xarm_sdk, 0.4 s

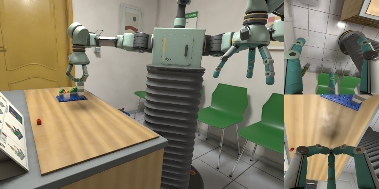R 319 -460 144, 0 0 -100, -56 83 0, 10, tips 0 -14 132, 11 6 132, -11 6 132. L 481 226 250, 0 0 -100, 0 -100 0, 142, tips 0 82 147, 71 -41 147, -71 -41 147. Base. Camera 1067 27 298, -95 -21 -23, -22 97 6
right.set_servo_cartesian([318.9, -460.2, 143.7, 179.8, 0.2, -146.1])
right.set_gripper_position(60)
right.move_thumb(0.0, -14.2, 132.2)
right.move_index(10.5, 6.0, 132.4)
right.move_middle(-11.2, 6.0, 132.4)
left.set_servo_cartesian([481.1, 226.3, 249.7, -180.0, 0.1, 0.0])
left.set_gripper_position(850)
left.move_thumb(0.0, 82.0, 146.6)
left.move_index(71.1, -41.0, 146.5)
left.move_middle(-71.1, -41.0, 146.5)
base.move(0.0, 0.0, 0.0)

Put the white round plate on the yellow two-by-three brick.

right.set_servo_cartesian([215.2, -533.8, 157.6, 179.4, 0.0, -148.0])
right.set_gripper_position(0)
right.move_thumb(0.0, -11.7, 130.1)
right.move_index(6.5, 3.0, 130.4)
right.move_middle(-6.7, 3.8, 129.7)
base.move(0.1, 0.2, 0.0)
